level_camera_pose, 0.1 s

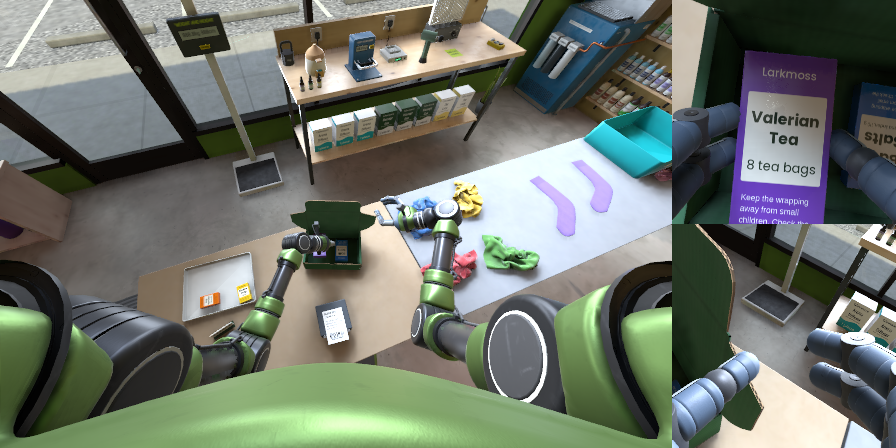R 172 721 483, -62 39 68, 59 -35 73, 29, tips 0 -24 145, 12 22 146, -12 23 146. L -71 900 413, -5 91 40, 100 3 5, 49, tips 0 33 145, 12 -33 147, -12 -33 146. Base. Head 0 60. Camera 1805, 0 87 50, 100 0 0
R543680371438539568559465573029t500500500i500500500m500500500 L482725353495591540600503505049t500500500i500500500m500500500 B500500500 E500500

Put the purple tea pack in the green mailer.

L485734355499591541600501501034t500492499i500508499m500506499
